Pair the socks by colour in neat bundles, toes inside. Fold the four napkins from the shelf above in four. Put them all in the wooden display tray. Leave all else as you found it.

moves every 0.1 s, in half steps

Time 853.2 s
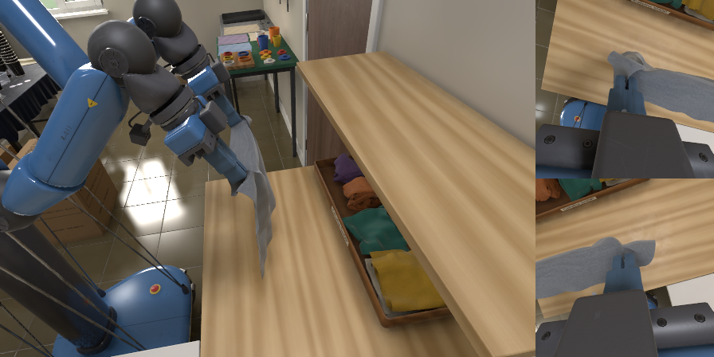C541 R480579341548588500500501400002e388575331 L474579388538592509526499403002e389565412

R488540502499512508500 L486540512498490512500
R488538502499512508500 L488540512496490512500
R488540502499512510500 L488540512496490512500
R488540500499512510500 L488540514498490512500
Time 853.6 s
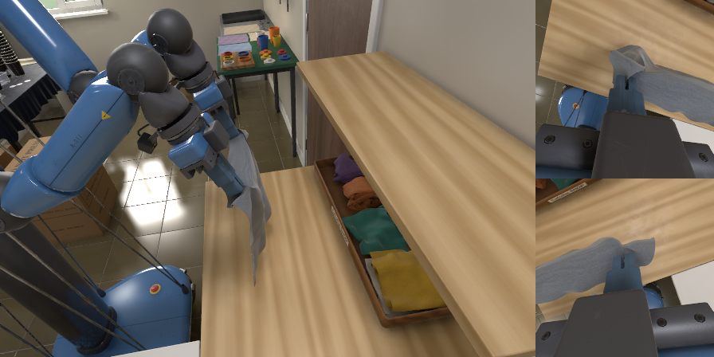C541 R477588343541591497492501400002e385576332 L471588389529595508532499405002e388566414

R488540500499512510500 L488540514498488512500
R488536500499512508500 L488538514498490512500
R492520497 L490524511501494508500
L497508508502496502500
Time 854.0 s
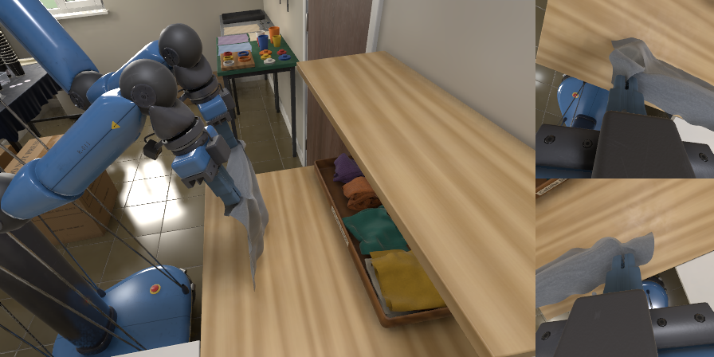C541 R475594344537593496487501401002e383576332 L469595390523597508536499407002e388567415

hold
L499498508
R501500492
hold
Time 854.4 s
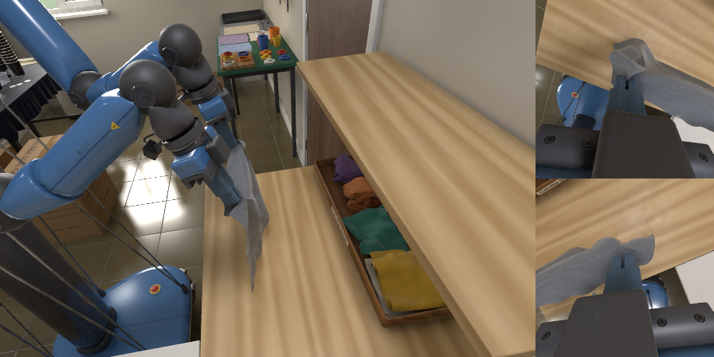C541 R475594344537593496487501401002e383576332 L469595390523597507536499407002e388567415

hold
hold
hold
hold
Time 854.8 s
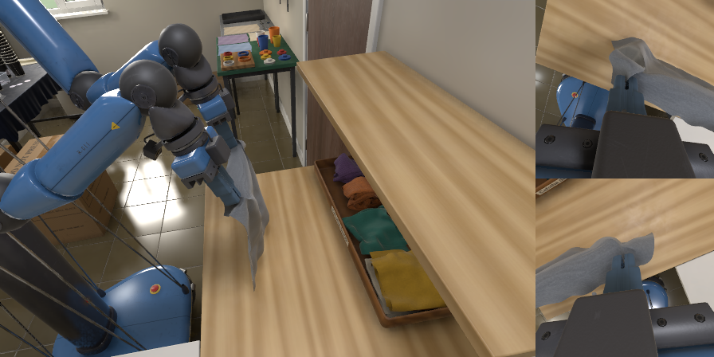C541 R475594344537593496487501401002e383576332 L469595390523597507536499407002e388567415

hold
hold
hold
hold
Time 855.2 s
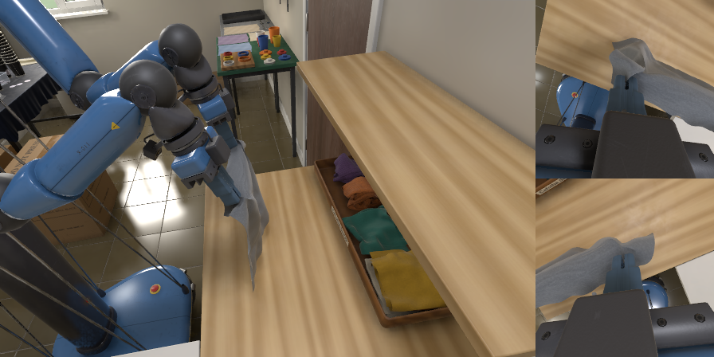C541 R475594344537593496487501401002e383576332 L469595390523597507536499407002e388567415

hold
hold
hold
R503518494498504502500 L501518506
R505538495 L503538505502498502500
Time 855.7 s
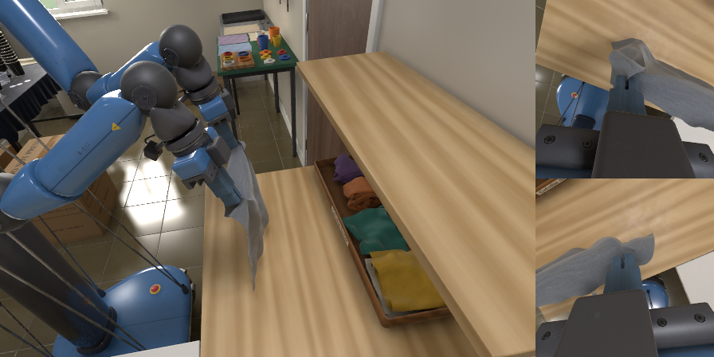C541 R475596344536593496487501401002e383576332 L469596390523597508537499407002e387567416

R507544497498504502500 L505546505
R508544497498506502500 L507544505502498502500
R518540499498504502500 L515542506501498504500
R528538500 L527540508
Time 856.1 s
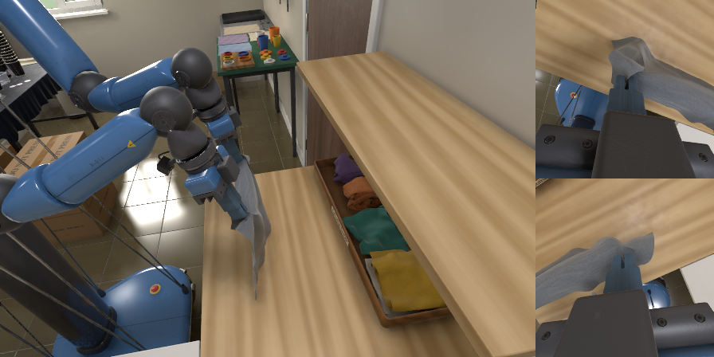C541 R477606345535594495485500401002e383576332 L471606390520598507537499407002e388567416

R533538499500502502500 L533538509499498504500
R535536499 L533536509499500504500
R536534499500500502500 L535534509500502502500
R536532499499500504500 L535534509502502502500
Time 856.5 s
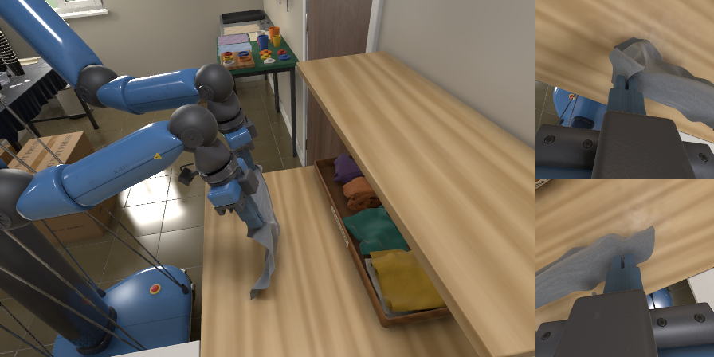C541 R485614346533594496486501401002e388575333 L479615391517598506536499407002e394563416

R536530501499500506500 L535532507502504502500
R536530501499500506500 L535530507
R536532501499498504500 L537530509500504500500
R538532502499498504500 L537532509500504502500
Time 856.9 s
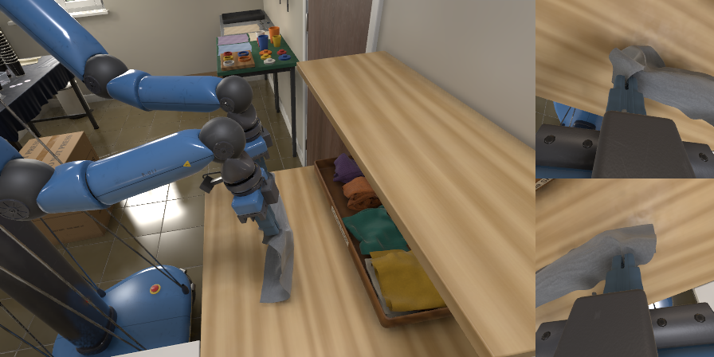C541 R492622347528596497487500401002e397571334 L486622392516599505533500406002e402557415

R538530502499500504500 L535532507500504502500
R534526501499500504500 L533528507500504500500
R520516499 L521516507
hold
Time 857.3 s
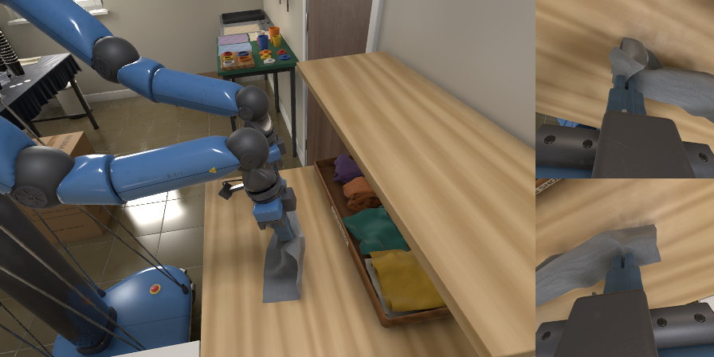C541 R499628348525597497488500401002e405567335 L493628393515599504531499405002e410549414

hold
L498496502502500500500
hold
hold
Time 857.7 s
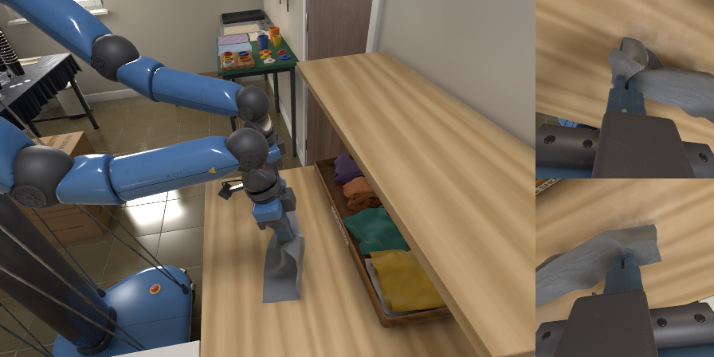C541 R498628348526597497488500401002e405567335 L492628393514599504531500405002e411548413

hold
hold
L502498502
R499492496 L498492502
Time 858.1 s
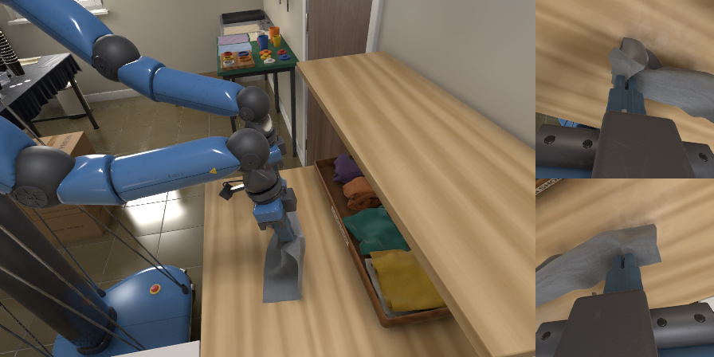C541 R499628348525597497488500401002e405567335 L493628393514599504531500405002e411548413

R485474494500502498500 L484474500503500496500
R469456489503504496500 L468458495
R461448488503506494500 L460450494503500496500
R461448490503506494500 L460448494503500494500
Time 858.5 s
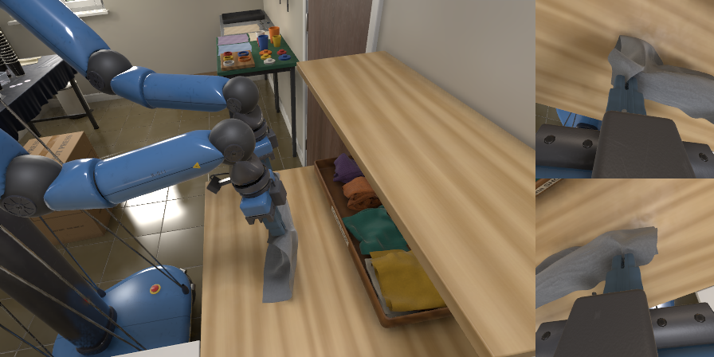C541 R494622347527596498487502401002e398571334 L489622392516599505531500405002e402557415

R463448491503504496500 L460448494503500494500
R461450488501504496500 L460450494503500496500
R453454487 L452454493503500496500
R443458486500502498500 L443458490503502494500
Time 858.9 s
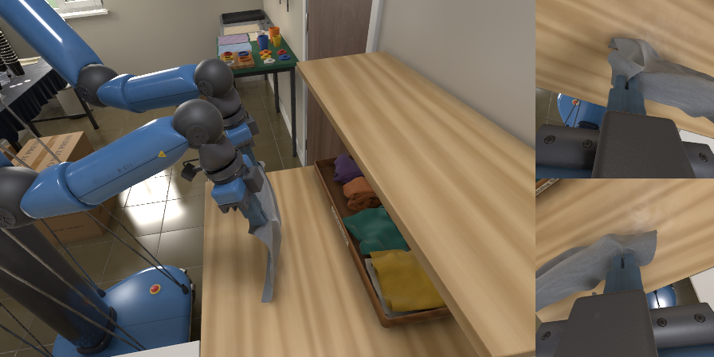C541 R484610345531595499484504401002e389574332 L478610390521598506530499405002e392564415

R438458483501502496500 L437458489503502494500
R434456482499502496500 L435456489503502494500
R436456485 L435458487503502494500
R438462485498500498500 L437462487503502494500
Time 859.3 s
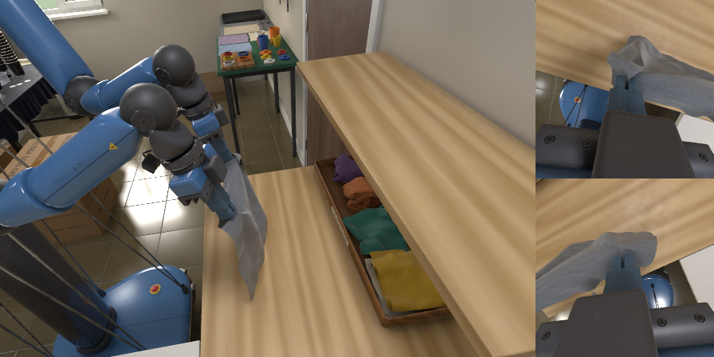C541 R470601342533594499484505401002e378577330 L464601387525597506528499404002e381570416

R441478485 L441478489
R443494486 L441494491502500498500
R443500488 L441500491503500496500
R441500487 L441500491503500496500
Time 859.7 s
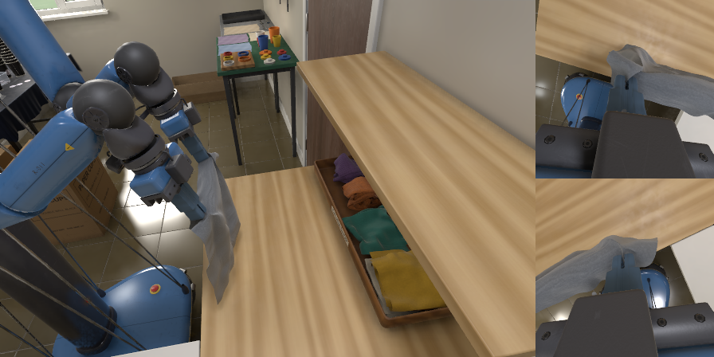C541 R457598339534594499484505401002e366579328 L451598384528596507527499404002e372574418

R439498487 L441498491503500496500
R439498487 L441498491
R441500487 L441500491502500498500
R449500489 L447500492503498496500
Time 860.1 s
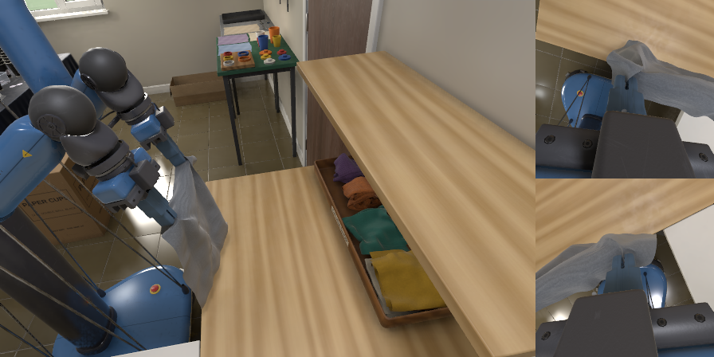C541 R444598337534594499484505401002e353579326 L438598382530595508527500404002e363577421

R471500492 L468500495
R490500497
hold
hold
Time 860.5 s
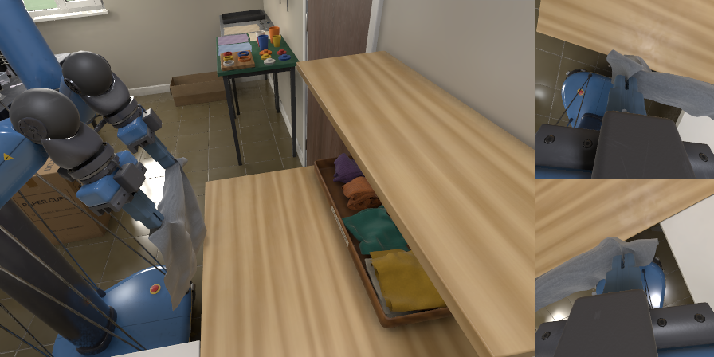C541 R440598336534594499484505401002e349579325 L434599381531595509528500404002e360577422

R502498498
B495500500
B483501500
L496496501 B469501501
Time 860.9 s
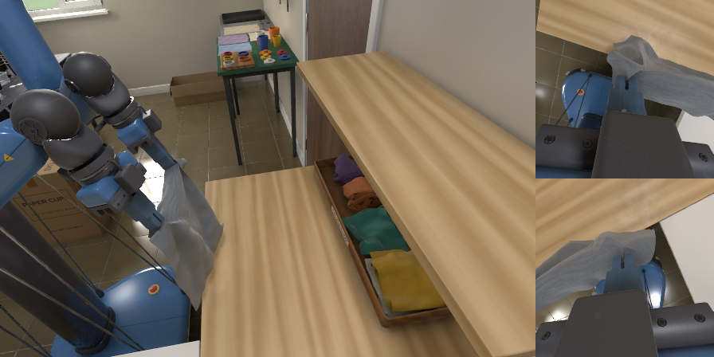C541 R438599336533594499484505401002e346579325 L432599381531595509528500404002e357577422

B463501501
B468501501
B482501500
hold
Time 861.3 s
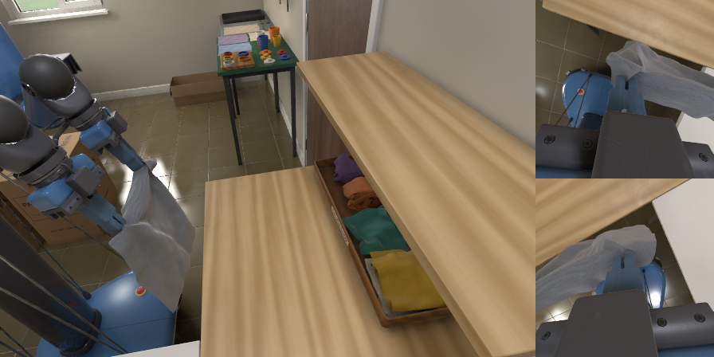C541 R421597335535594499484505401002e333579324 L415597380532594509528499404002e343577420

hold
R524510503 L524510503 B500500500
hold
R488502496500500500500 L488502498500500500500
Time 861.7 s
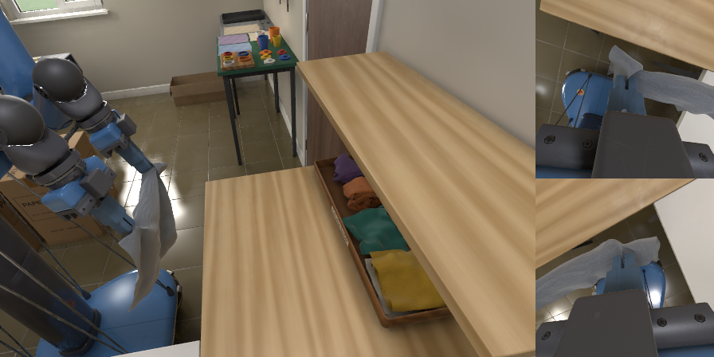C541 R426600335533594499484504401002e333579324 L420600380530595509528500404002e343577420

R483518493499500504500 L482518497499500504500
R495542493501502508500 L494542499499500510500
R511556496500502512500 L508558499498500512500
R517562494498502514500 L514562500496500514500
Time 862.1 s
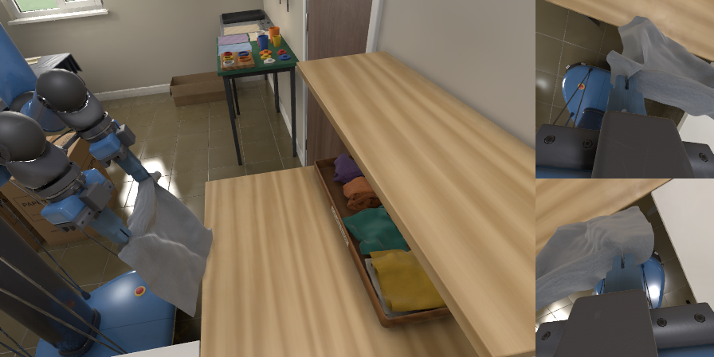C541 R423607334528596500484504401002e333579324 L416607379525596507528500404002e343577421

R513562496498500512500 L512562502496500514500
R504558499500500512500 L504558503498500512500
R496556497501502510500 L494556501499500510500
R494548497499502508500 L494548501497500508500
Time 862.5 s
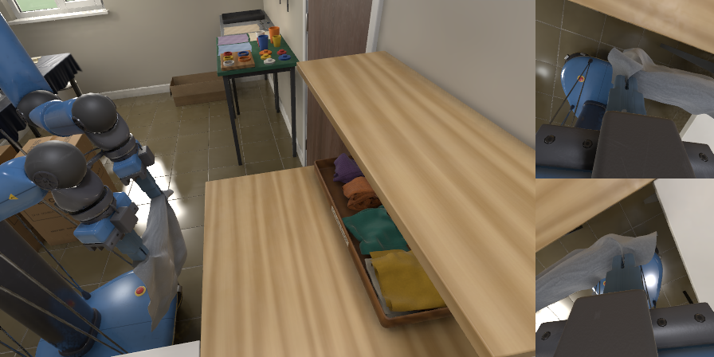C541 R425621334518598500483503401002e336579324 L419621379515599505527500404002e345577421

R496526497 L498526502
hold
hold
L502500502
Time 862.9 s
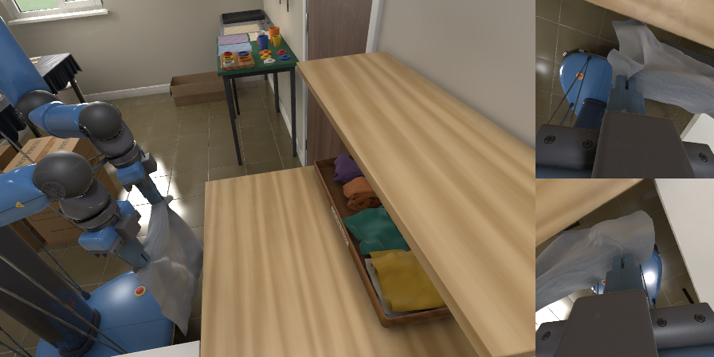C541 R424624334516599499483502401002e336579324 L418624379514599504527500404002e345577421

R500500498500500500500
hold
hold
hold
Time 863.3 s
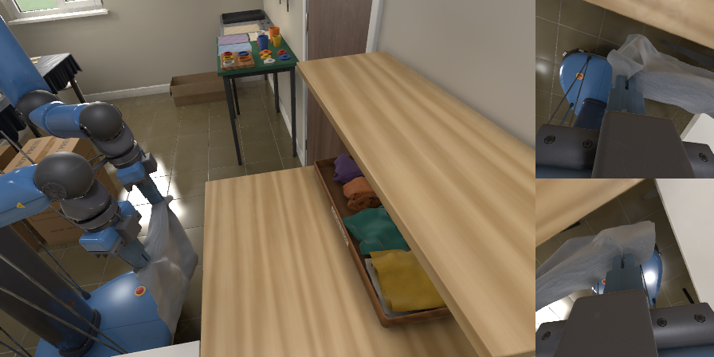C541 R424625334516599500483503401002e336579324 L418624379514599504527500404002e345577422

hold
hold
hold
hold
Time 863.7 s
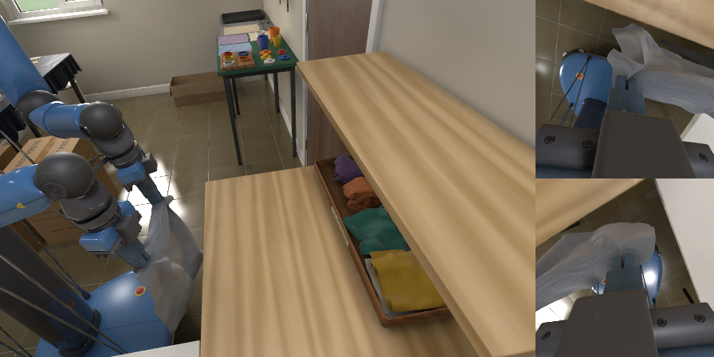C541 R424625334516599500483503401002e336579324 L418625379514599504527500404002e344577422

hold
hold
hold
hold
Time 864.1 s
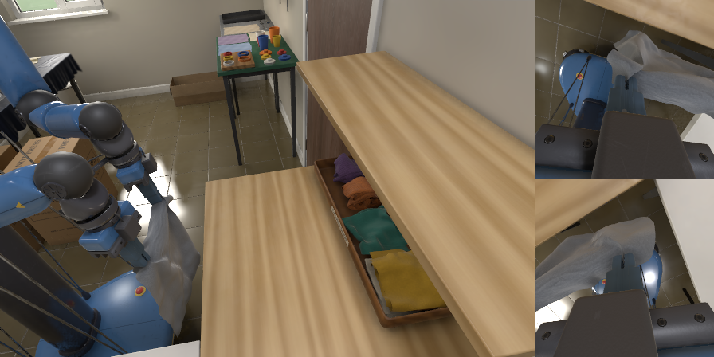C541 R424625334516599500483503401002e336579324 L418624379514599504527500404002e344577422

hold
hold
hold
hold
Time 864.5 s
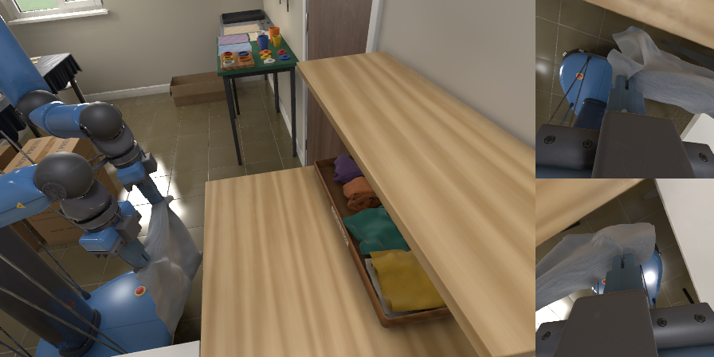C541 R424625334516599500483503401002e336579324 L418625379514599504527500404002e344577422

hold
hold
hold
hold
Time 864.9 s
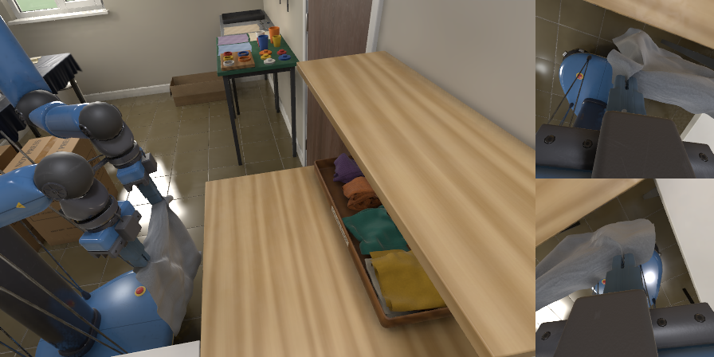C541 R424625334516599500483503401002e336579324 L418624379514599504527500404002e344577422

hold
hold
hold
hold
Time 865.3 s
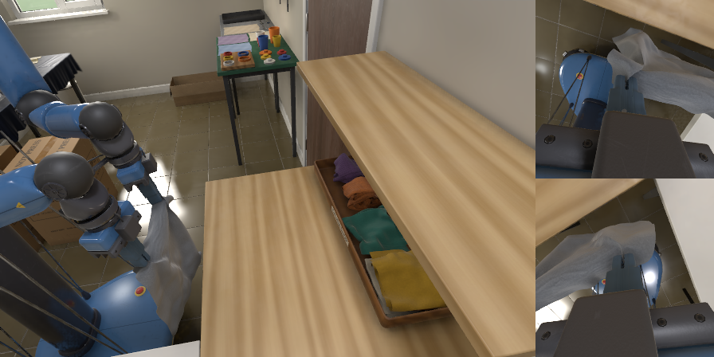C541 R424625334516599500483503401002e336579324 L418624379514599504527500404002e344577422

hold
hold
hold
hold
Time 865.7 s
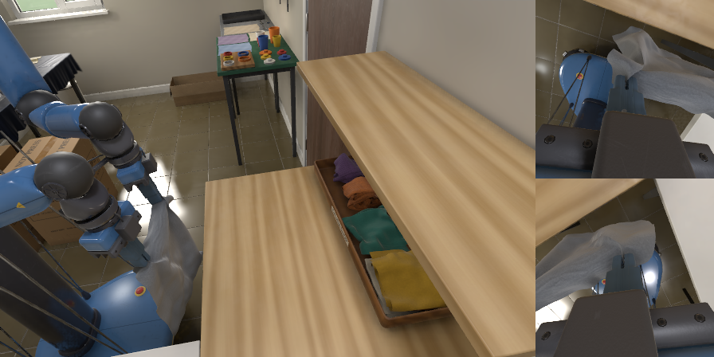C541 R424625334516599500483503401002e336579324 L418624379514599504527500404002e344577422

hold
hold
hold
hold
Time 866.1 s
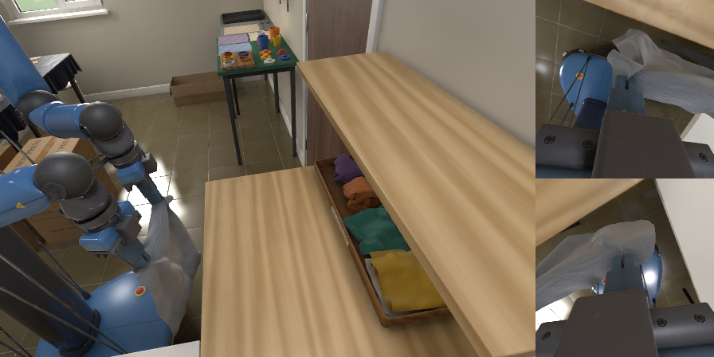C541 R424625334516599500483503401002e336579324 L418624379514599504527500404002e344577422

hold
hold
hold
hold
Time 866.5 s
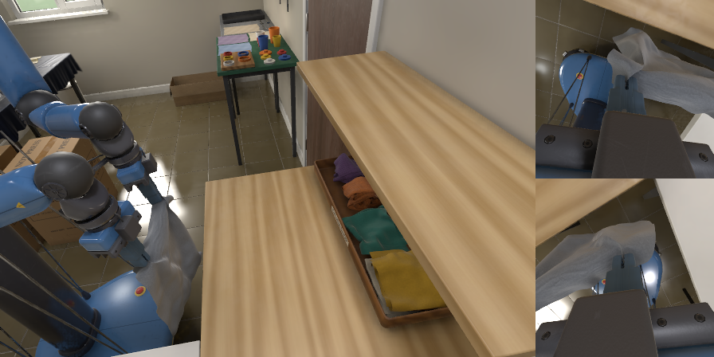C541 R424625334516599500483503401002e336579324 L418624379514599504527500404002e344577422

hold
hold
hold
hold
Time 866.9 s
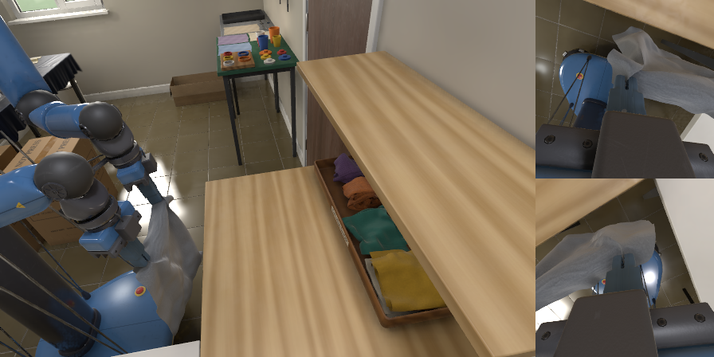C541 R424625334516599500483503401002e336579324 L418624379514599504527500404002e344577422

hold
hold
hold
hold
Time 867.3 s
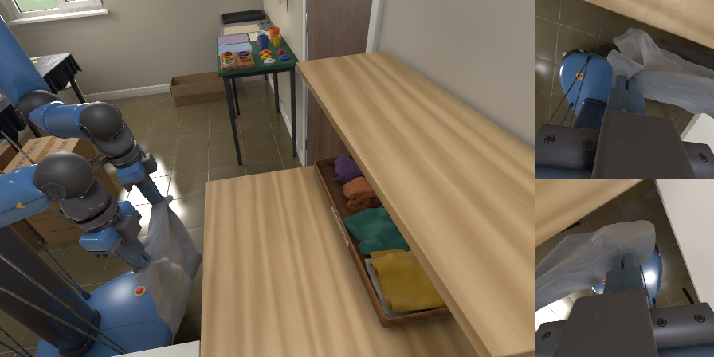C541 R424625334516599500483503401002e336579324 L418624379514599504527500404002e344577422

hold
hold
hold
hold
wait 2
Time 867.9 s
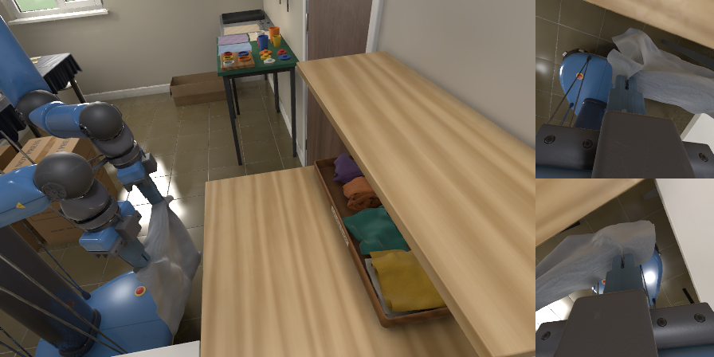C541 R424625334516599500483503401002e336579324 L418624379514599504527500404002e344577422

hold
R504500499 L504500503
R518508501 L517510507502498500500
R534516501 L533518509502496500500
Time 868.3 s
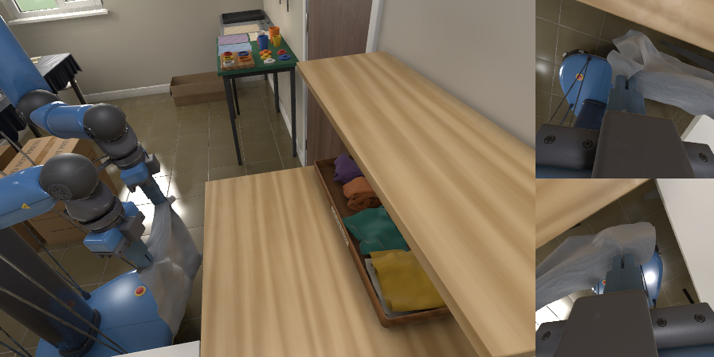C541 R427626335516599500483503401002e338579325 L420626380514599504528500404002e346577421

R544520502498502502500 L539522512502494500500
R544520504 L541522512
R540512504 L541512512500496500500
R538502502 L537502511
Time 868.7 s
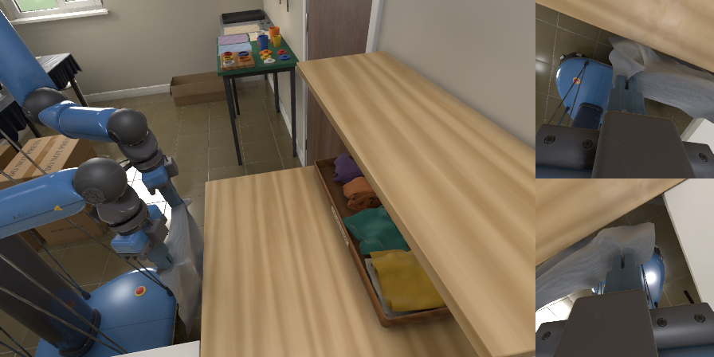C541 R436630336515599500483502401002e347579326 L429630381513599504531500405002e351575419

R538496503 L535498511
R538496503 L535498509
R538498502 L535498509
R540498502 L537498509502498500500
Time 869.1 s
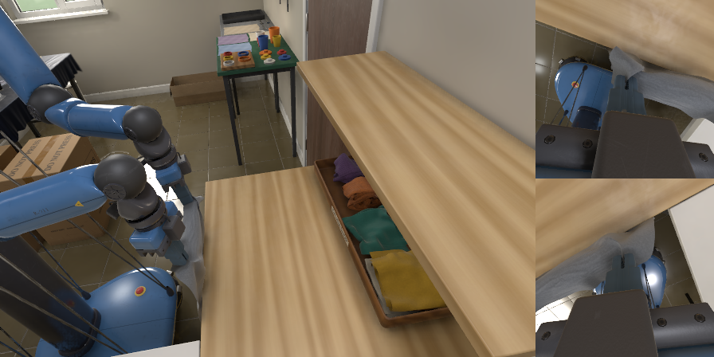C541 R443630337515599500483502401002e355579327 L437630383513599504531499405002e357573417

R540498502 L539500512
R538498503 L539500512502498498500
R538498503 L537498511
R538498502 L535498509502498500500
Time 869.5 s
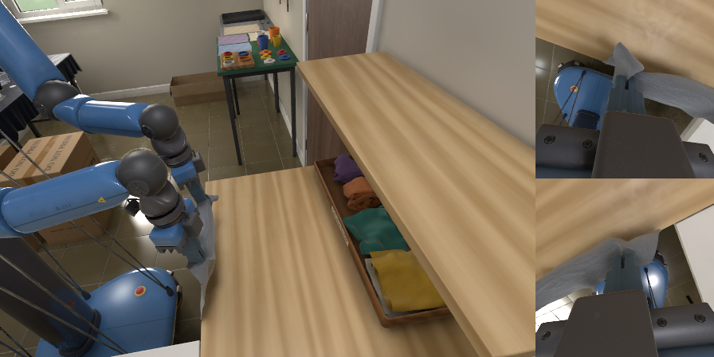C541 R452630339515599500483502401002e363577328 L445630384513599504532500405002e364571416

R536498501 L535498509
R538496502 L537498511502498500500
R540496504 L537498511
R538498503 L537498509502498498500
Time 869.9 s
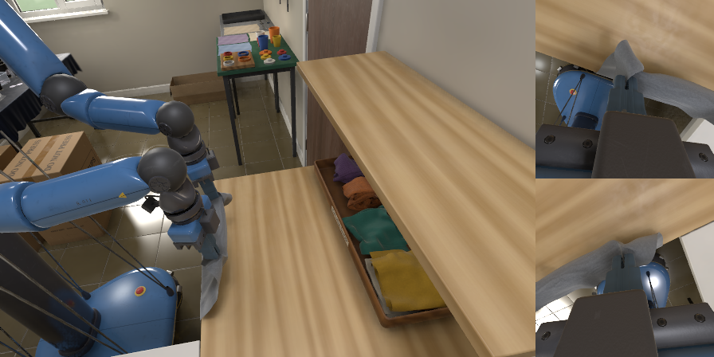C541 R459630340515599500483502401002e371575329 L453630385513599504533500406002e371567414

R538498502 L537498511
R538496502 L537498511502498500500
R534496501498500498500 L533496511502498500500
R532496501 L531496511
